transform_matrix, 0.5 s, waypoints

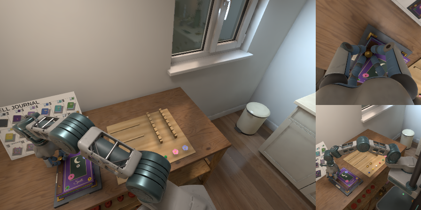R 523 499 80, -1 0 -100, -21 -98 0, 27, tips 0 -23 157, 23 0 157, 0 23 158, -23 0 158. Base. Camera 18 136 794, 69 -24 -69, -33 -94 0
matrix: 0.977 -0.214 -0.006 0.523 -0.214 -0.977 0.002 0.499 -0.006 -0.001 -1.000 0.080; gripper: 0.027; thumb: 0.000 -0.023 0.157; index: 0.023 0.000 0.157; middle: 0.000 0.023 0.158; ring: -0.023 0.000 0.158
base: 0.000 0.000 0.000

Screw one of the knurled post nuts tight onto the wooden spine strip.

matrix: 0.848 0.530 -0.005 0.523 0.530 -0.848 -0.003 0.498 -0.006 0.000 -1.000 0.082
base: 0.000 0.000 -0.001
